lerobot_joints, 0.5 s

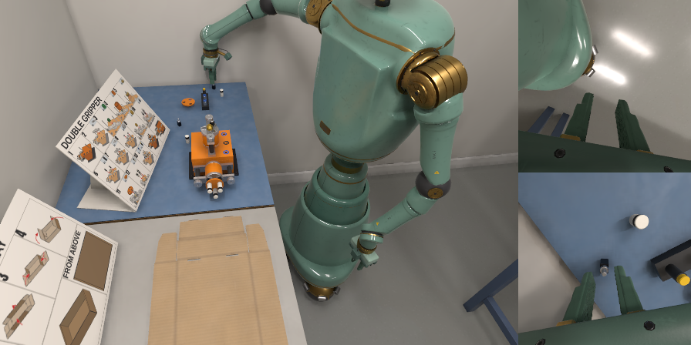R joints 32 81 -56 67 113 -71 35, 332 -649 850, 0 0 -100, 54 84 0, 26. L joints -13 19 -35 51 18 -30 36, 74 282 483, 0 0 -100, 2 100 0, 30. Torso joints 376. Base. Camera 729 688 1638, -31 -63 -71, -91 41 3
{"right_j1.pos": 32.1, "right_j2.pos": 81.1, "right_j3.pos": -55.9, "right_j4.pos": 67.5, "right_j5.pos": 113.4, "right_j6.pos": -70.9, "right_j7.pos": 34.8, "right_grip.pos": 24, "left_j1.pos": -12.7, "left_j2.pos": 18.9, "left_j3.pos": -34.7, "left_j4.pos": 51.2, "left_j5.pos": 18.0, "left_j6.pos": -30.4, "left_j7.pos": 36.3, "left_grip.pos": 27, "t1.pos": 375.5, "forward.pos": 0.0, "left.pos": 0.0, "turn_left.pos": 0.0}

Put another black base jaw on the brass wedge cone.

{"right_j1.pos": 31.3, "right_j2.pos": 78.0, "right_j3.pos": -56.2, "right_j4.pos": 63.9, "right_j5.pos": 111.9, "right_j6.pos": -68.7, "right_j7.pos": 33.6, "right_grip.pos": 23, "left_j1.pos": -12.7, "left_j2.pos": 18.9, "left_j3.pos": -34.7, "left_j4.pos": 51.2, "left_j5.pos": 18.0, "left_j6.pos": -30.4, "left_j7.pos": 36.3, "left_grip.pos": 27, "t1.pos": 375.6, "forward.pos": -0.1, "left.pos": 0.2, "turn_left.pos": 0.0}
